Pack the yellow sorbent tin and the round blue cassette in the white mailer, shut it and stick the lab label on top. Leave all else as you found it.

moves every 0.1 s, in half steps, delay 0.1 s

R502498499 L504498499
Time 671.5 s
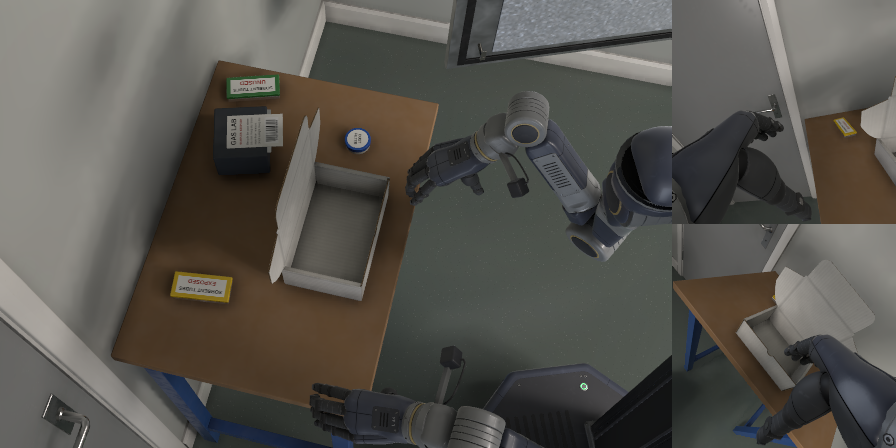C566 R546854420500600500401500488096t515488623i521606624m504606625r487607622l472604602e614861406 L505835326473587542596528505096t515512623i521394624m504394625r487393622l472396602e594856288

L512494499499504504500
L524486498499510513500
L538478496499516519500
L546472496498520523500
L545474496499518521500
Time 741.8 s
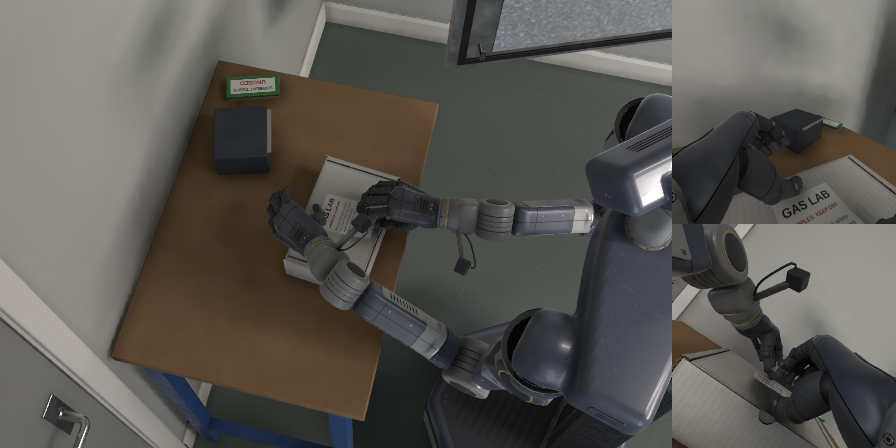C566 R511879419424564513437423510020t515528624i521562625m504563625r488563621l472565609e635901429 L479881430502568574585538463043t516482624i521424626m504423626r488423621l472421609e559898352

R518500499501492502500 L503510495t490507500
R539500498501482504500 L509510494
R558506501500476508500 L512508492
R568514500501472510500 L514506492t489510499
R558532501500478508500 L514508492498500501500t490511499
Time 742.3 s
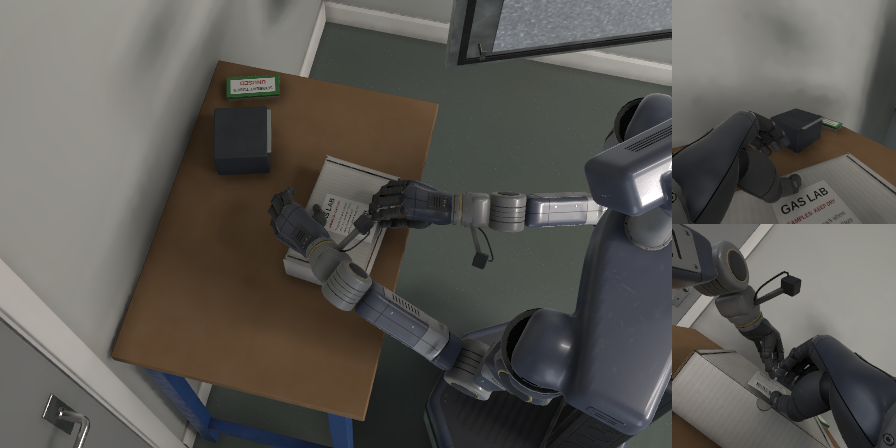C566 R523881419420560500440420499017t515530624i521562625m504563625r488563621l472565609e651896437 L481881429502567574585538463040t514479624i521424626m504423626r488423621l472421609e561898351

R541550499500484506500 L514508492t492513500
R524560498500490506500 L512508492t493514500
R512556497499494504500 L514508492t494515500
R494538502 L520510490t495516500
R485520504500498500500 L527510491t495515500
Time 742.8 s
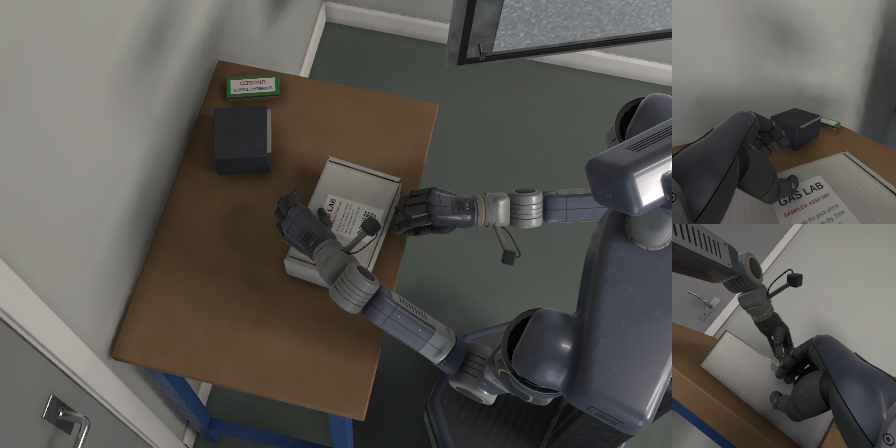C566 R528893419418556492444417495017t515530624i521562625m504563625r488563621l472565609e661893432 L484880427501567574585538463041t512480624i521424626m504423626r488423621l472421609e563899349

R486508504 L535510491t496516500
Rr499504502 L540512487t497517500
L542512487t497517500
Rr499505503 L542510487
Rr499506503 L542510487t495516500
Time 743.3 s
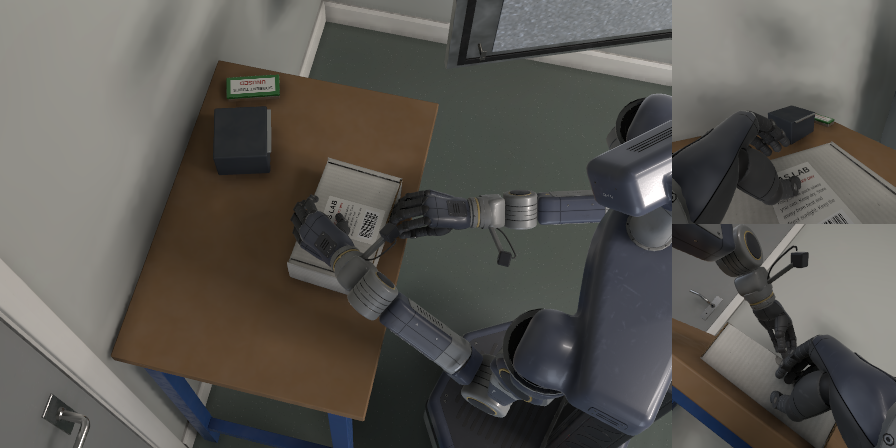C566 R527894420417556492445417495017t515531624i521562625m504563625r488560620l472565609e660893432 L494880424501567574585538464045t515483624i521424626m504423626r488423621l472421609e570901342

Rr499507503 L540512485
L540510485t495512499
Rr499507502 L542510487t495511499
Rr499507502 L540510487t495510499
Rr499508502 L536508488t495509499
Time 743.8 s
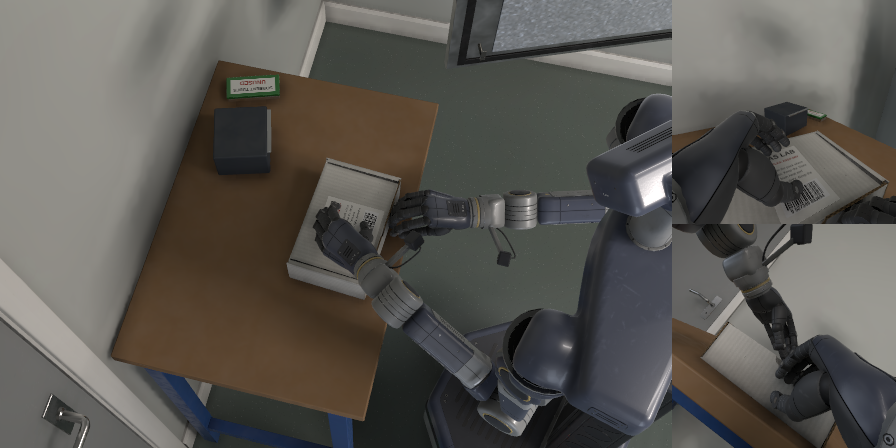C566 R527895420417556492444417495017t515531624i521562625m504563625r487562621l472565609e660893432 L505881420501568574585538463048t515487624i521424626m504423626r488423621l472421609e577901334

L523508492t495508500
Rr500507502 Lt495507500
hold
R498498499 Lt495506500
R499498498 L502504499
R511494493 L501492496t495505500
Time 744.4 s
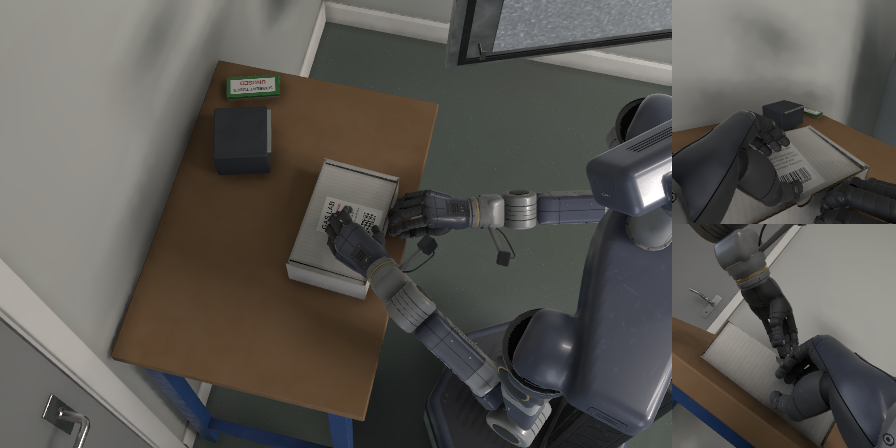C566 R527895420418556492444417495017t515531624i521562625m504563625r488564622l472565609e660893432 L507881419502568574585538463047t514486625i521424626m504423626r488423621l472421609e579901332

R525486491t500499500i500502500m500502500r499507501l500502500 L499476488
R539478500r500501499 L497462472502502501500t498502500
R546470510500498500500t500496500i500504500m500504500l500504500 L497456459505504503500t503495500
R545464521r500498499 L496454447507506502500t504493500
R539464531500498500500t500496500i500504500m500504500r500501499l500504500 L493454438509508502500t504494500
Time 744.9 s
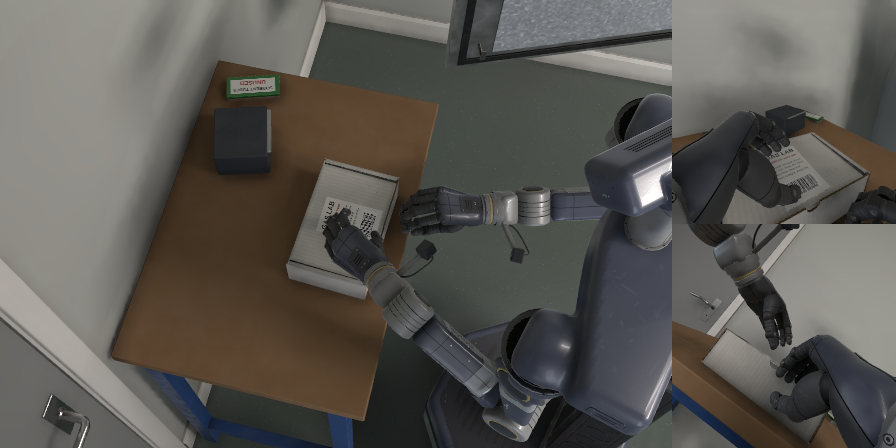C566 R536889422418556491444417494024t515527624i521566625m504567625r487568622l472569609e669887436 L506871411503566575584540462048t513487625i521424626m504423626r488423621l472421609e577901335

R537464536499498498500t500497500i500503500 L491452430509508502500
R536464534498498499500t500496500i500504500m500504500r500504500l500504500 L493452427509508502500
R536464534498498501500t500496500i500504500 L493454429509508502500
R536464534500498500500t500496500i500504500m500504500r500504500l500504500 L495456435509508502500
R531468529 L496464445506508500500
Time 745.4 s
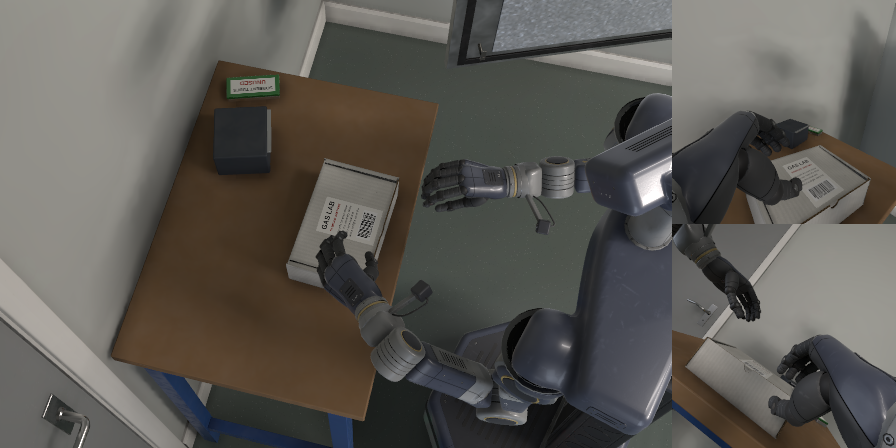C566 R546879432419557489443418494035t515522624i521572625m504572625r487573622l472574609e679875448 L504859392508559580580545459045t515484625i521424626m504423626r488423621l472421609e569901342

R524476520 L497476459504506501500
R513486511500500500500 L498488478
L500496492
hold
hold
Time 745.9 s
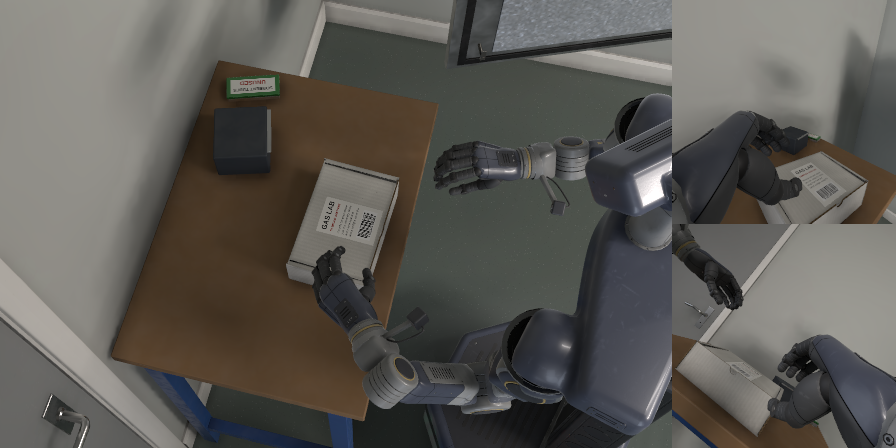C566 R549875435419557488443418494038t515521624i521573625m504574625r487574622l472576609e682871450 L504855387510558581579546458045t515484625i521424626m504423626r488423621l472421609e563900344

hold
hold
hold
hold
hold
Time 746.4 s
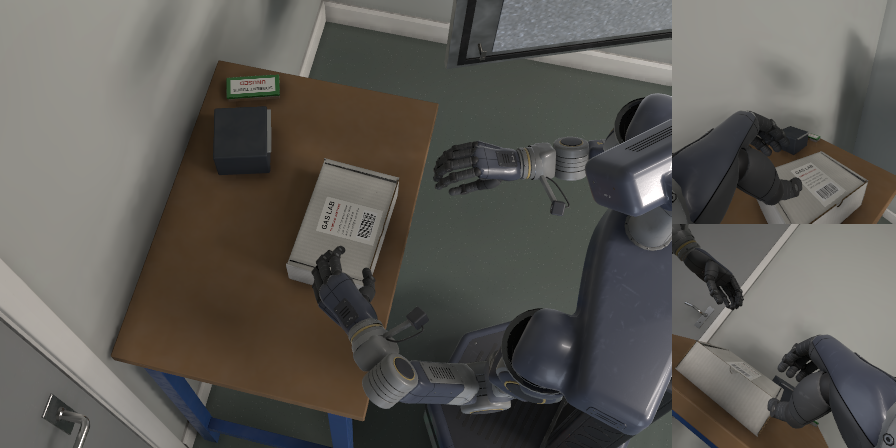C566 R549876435419557488443418494038t515521624i521573625m504574625r487574622l472576609e682871450 L504855387510558581579546458045t515484625i521424626m504423626r488423621l472421609e563900344

hold
hold
hold
hold
hold
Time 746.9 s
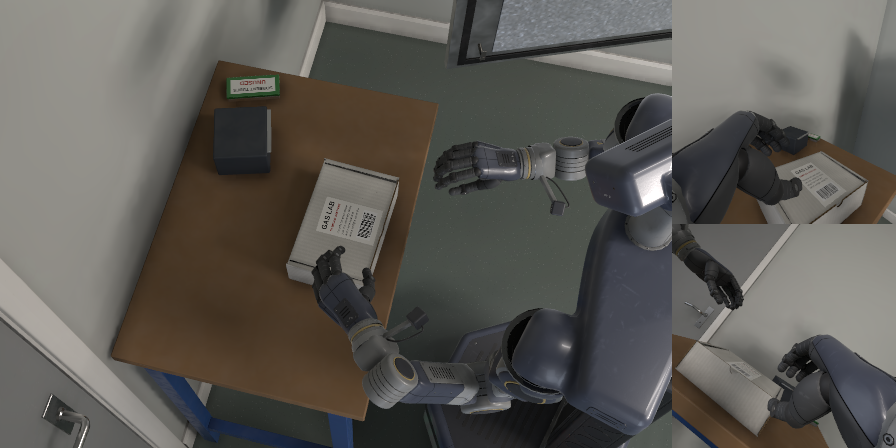C566 R549876435419557488443418494038t515521624i521573625m504574625r487574622l472576609e682871450 L504855387510558581579546458045t515484625i521424626m504423626r488423621l472421609e563900344

done
